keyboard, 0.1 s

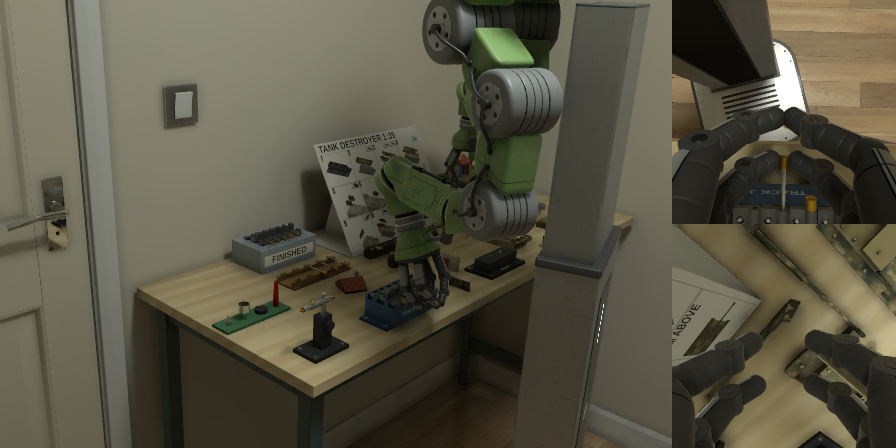R 382 522 1925, 0 100 0, 100 0 -1, 29, tips 18 -22 146, 18 23 147, -18 22 147, -18 -22 147. L 208 596 1276, 29 92 -26, -69 1 -73, 0, tips 18 6 146, 18 -7 146, -18 -10 147, -18 11 147. Base. Camera 658, 1 33 95, 100 -3 0

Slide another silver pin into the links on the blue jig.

L> a3 w3
